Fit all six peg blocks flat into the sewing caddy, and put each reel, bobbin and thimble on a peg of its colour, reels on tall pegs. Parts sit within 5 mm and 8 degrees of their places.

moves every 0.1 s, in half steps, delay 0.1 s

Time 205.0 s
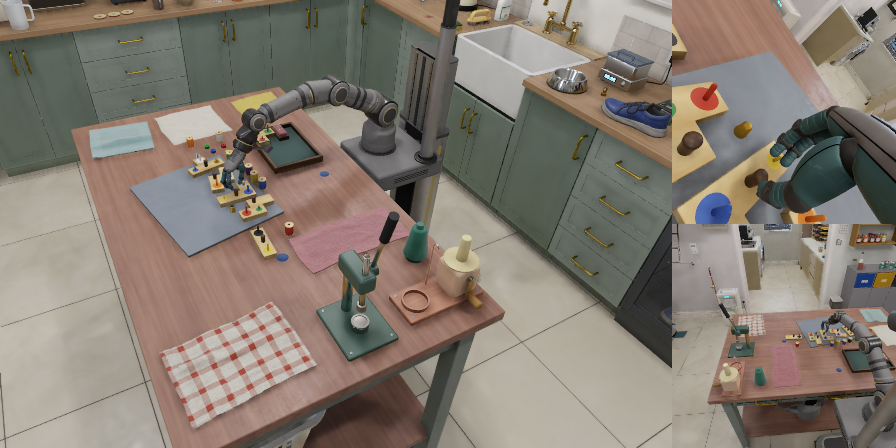C540 R429752592500600500432500427024t513521604i521558605m505558605e507700660

hold
R501506502
R501514502
R501522502
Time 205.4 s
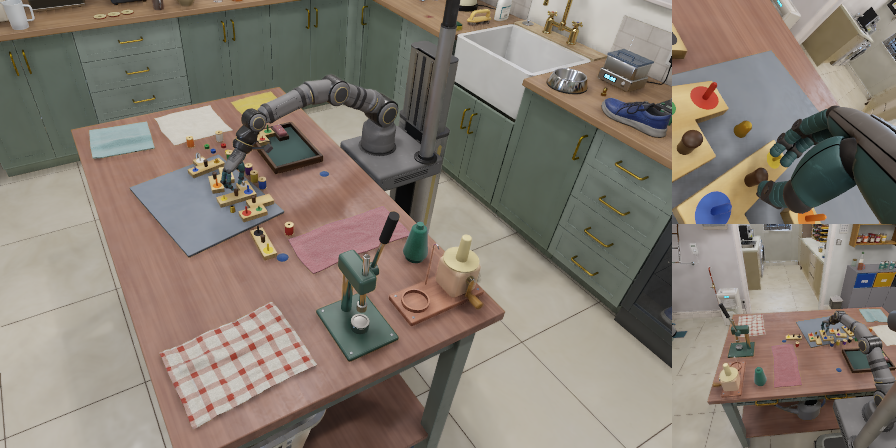C540 R429752592500600500432500427024t513521604i521558605m505558605e507700660

R500528500
R500526500
R500520500
R501510502
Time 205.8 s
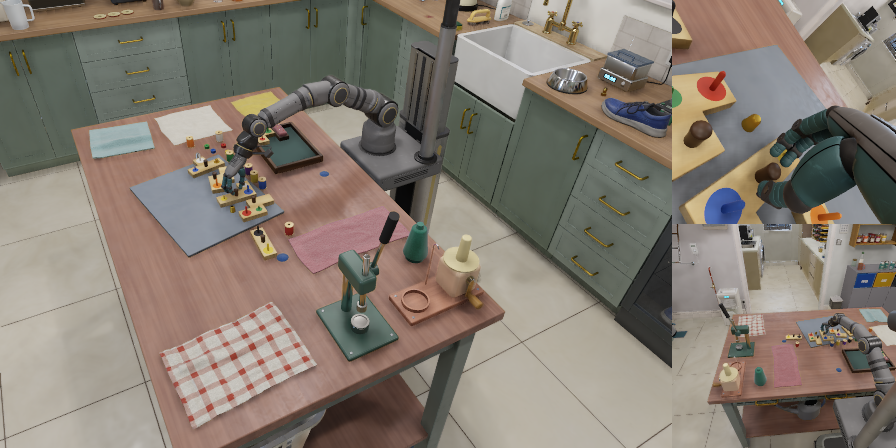C540 R429757592500600500432500427024t513521604i521558605m505558605e507700660

hold
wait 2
R499502503t500505500i499495500m500496500
R499504503
Ri500495500m500496500
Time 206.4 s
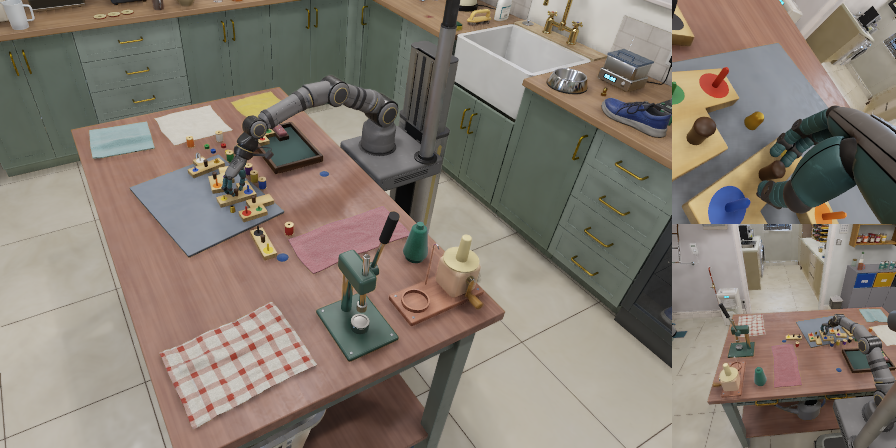C540 R429758592500600500432500427023t513522604i520557605m505557605e507700660

R500502500t500504500i500495500m500496500
Rt500503500m500496500
Rt500503500m500496500
Rt500503499i500498499m500499499
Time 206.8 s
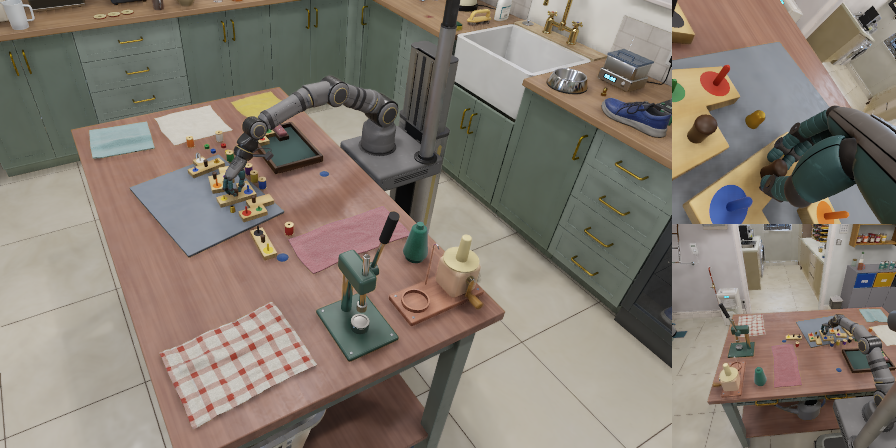C540 R429759592500600500432500427012t513527604i520551606m505552605e507701660

Rt501508497i499496498m500498498
Rt501510496i499495498m500497498
hold
Rt501508498i499495499m500496499
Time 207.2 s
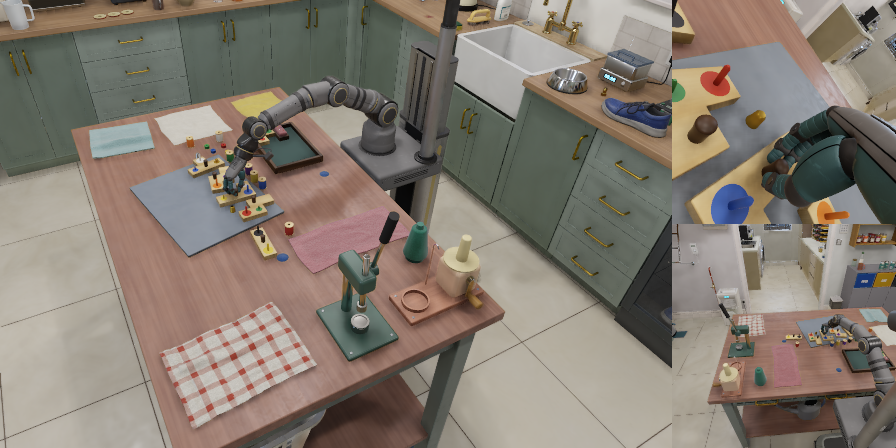C540 R429759592500600500432500427008t513529603i520550605m505551604e507701660

R501496502
R501492502
R501484502i499495498
R498474501
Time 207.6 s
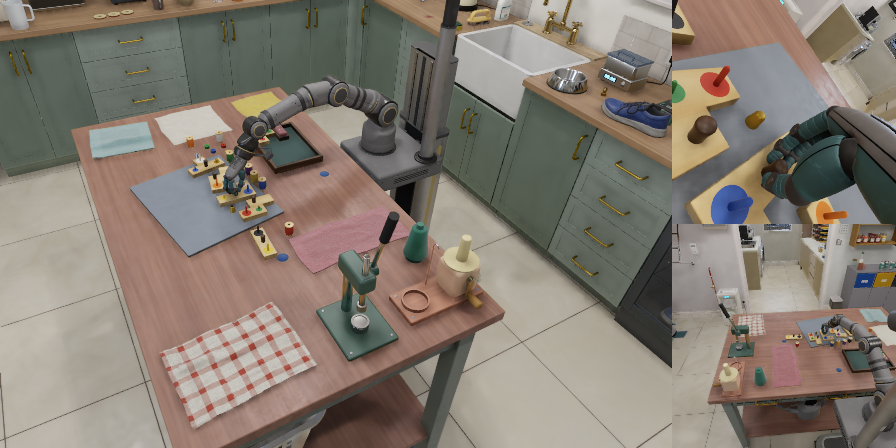C540 R429758592500600500432500427008t513529604i520549605m506550604e507700660

R498464501
R498456501
R501456502t501511496i499495498m499495498
R501464502t501512496i499494498
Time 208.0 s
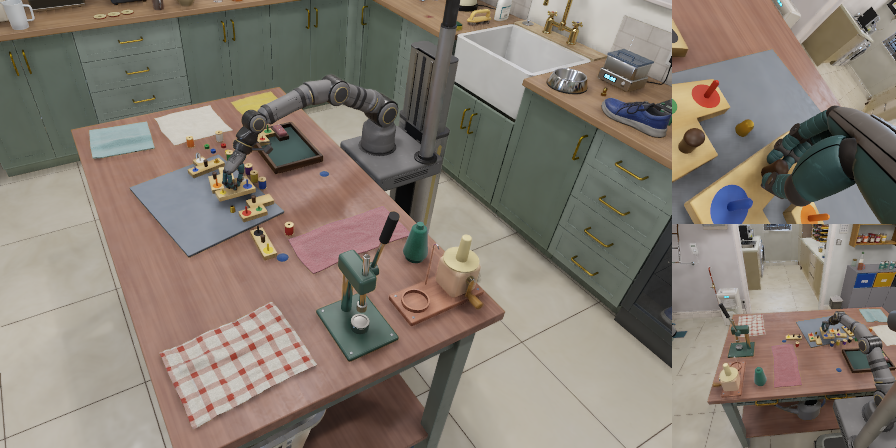C540 R429752592500600500432500427008t513529604i520549605m506550604e507700660

R501476502t501514495i499493498m499494498
R498486501
hold
Rm500494497
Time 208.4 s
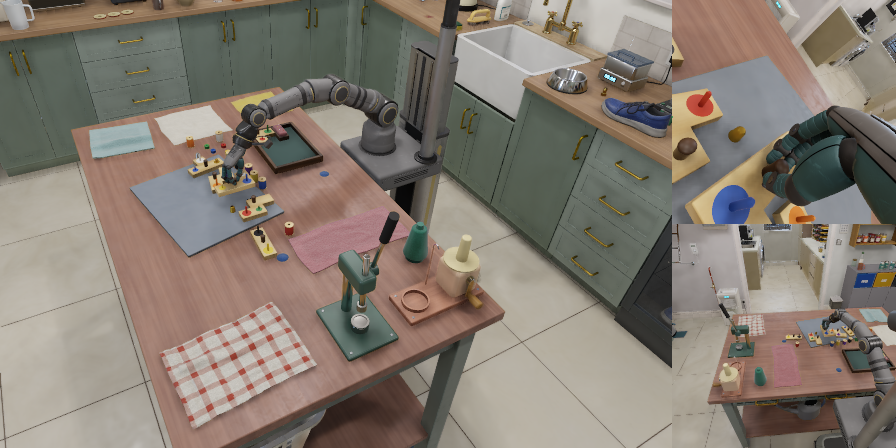C540 R429748592500600500432500427006t512530604i520549605m504550605e508699661

R501498502
hold
hold
R505498511
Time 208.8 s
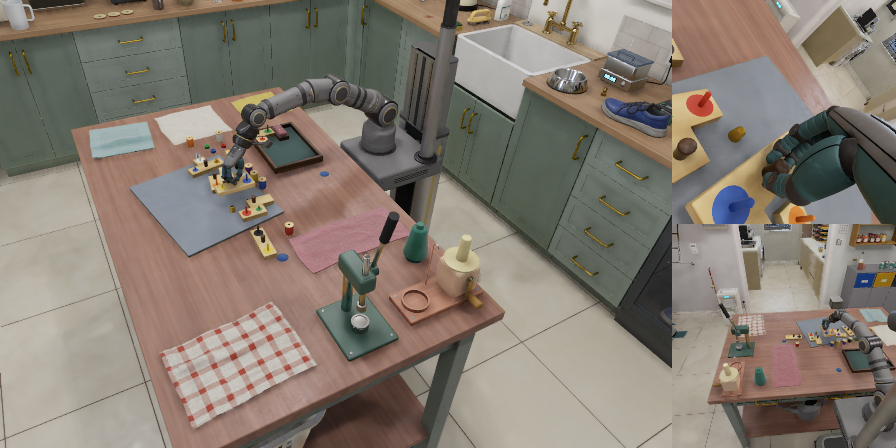C540 R429748592500600500432500427006t512530604i520548605m505549604e508699661

R509498522500504500500
R515498537500514500500
R522498547500524500500
R524498553500534500500
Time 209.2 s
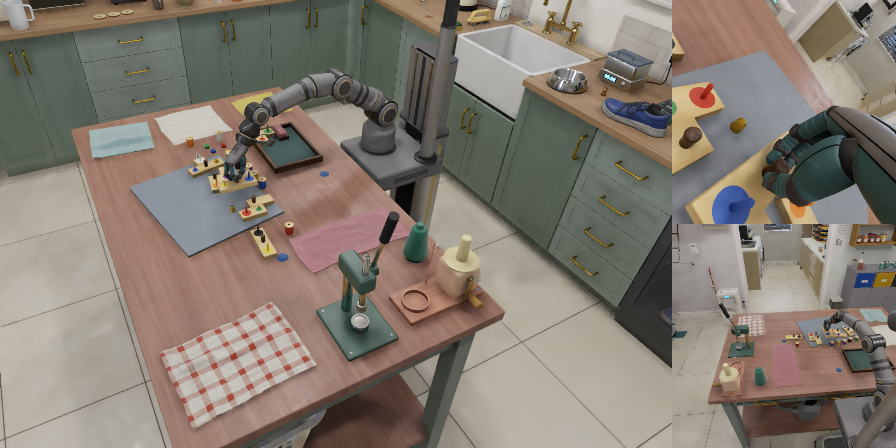C540 R431748597500600500428500431006t512530604i520548605m505549604e510695663

R525498555500540500500
R524498553500542500500
R524498553500544500500
R521498552500544500500
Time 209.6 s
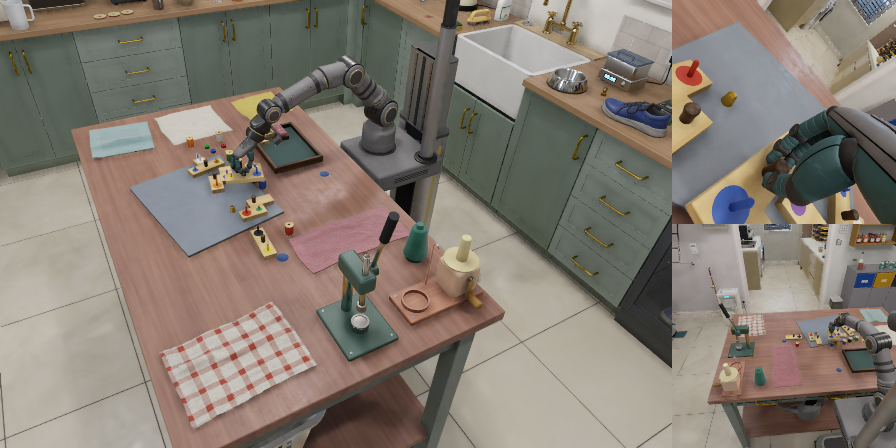C540 R436748606500600500413500450006t512530604i520548605m505549604e519685665

R521498552500544500500
R521498552502542499500
R524498553502542499500
R524498553500544500500
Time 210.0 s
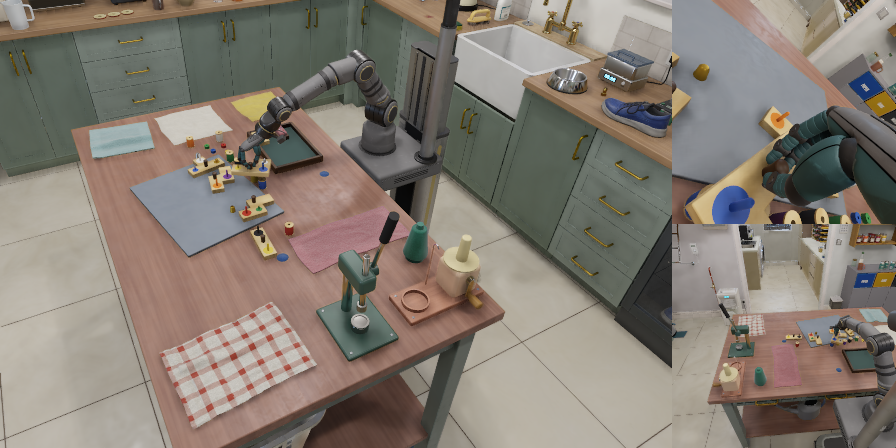C540 R440747616500600500403500476006t512530604i520548605m505549604e528680665

R523498551500544500500
R521498552500544500500
R521498552500544500500
R521498552500544500500
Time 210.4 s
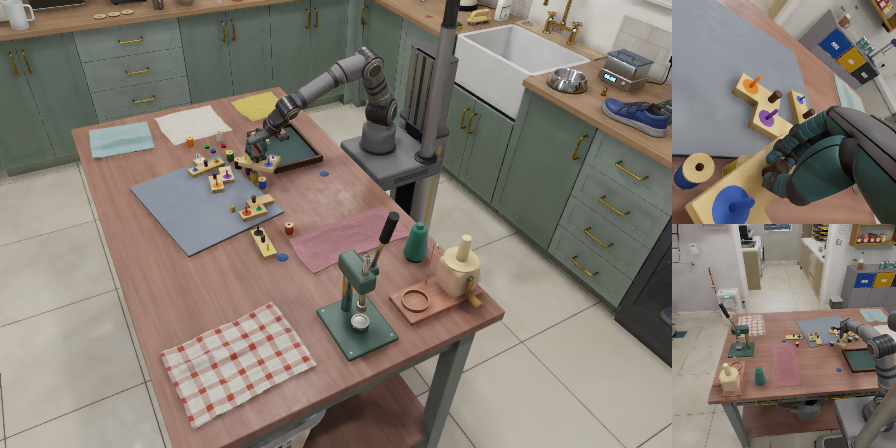C540 R444747625499600499400499504006t512530604i520548605m505549604e535677665

R523498551502542499500
R521500552502542499500
R521500552500544500500
R521498552500544500500i498492497
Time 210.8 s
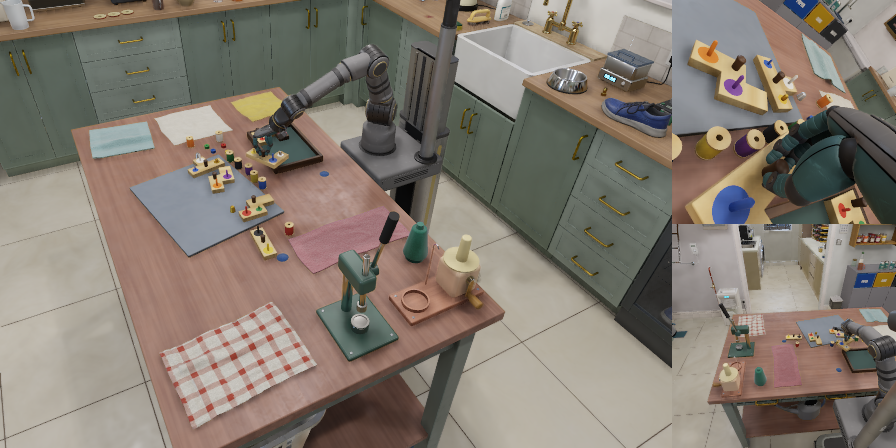C540 R448747635499600500405499531006t512530604i520548605m505549604e539676666

R523498551500544500500
R523500551502542499500
R524504553500542500500
R522510554500536500500
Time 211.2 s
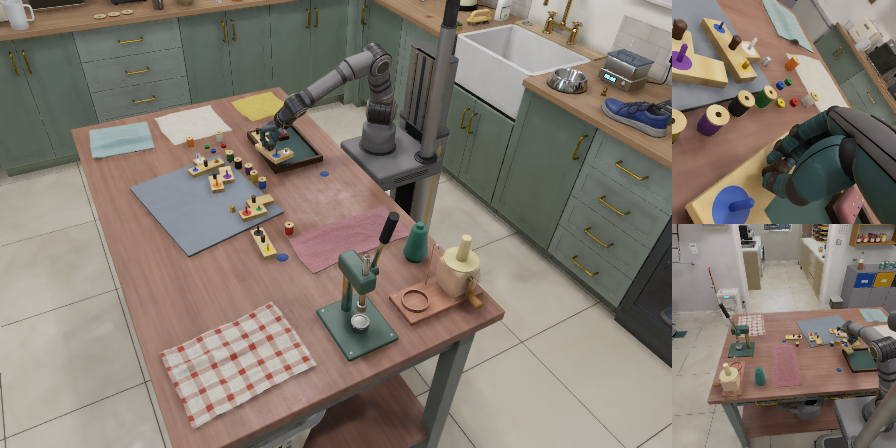C540 R453747644499600500417499556006t512530604i520548605m505549604e541675667

R521516552499530498500
R515522535501518497500
R508522518
R503516507500502500500
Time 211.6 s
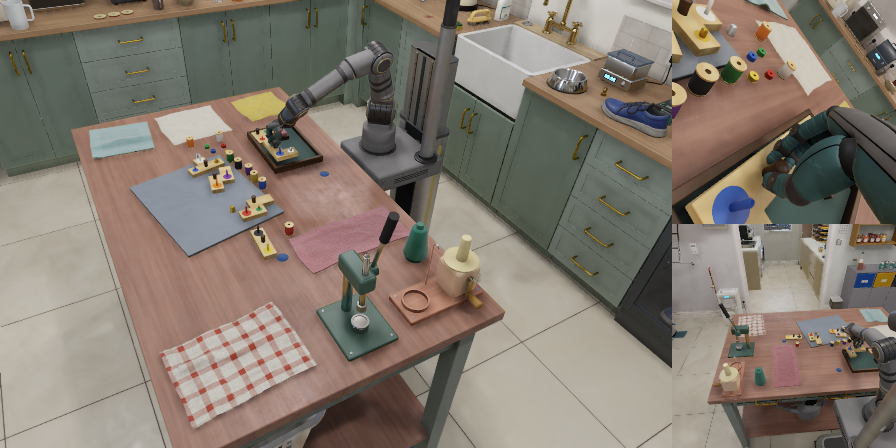C540 R456750652499600500428499569006t512530604i520548605m505549604e543674669

hold
hold
R498500501
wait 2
R498502501501500497500
R496506502501502497500
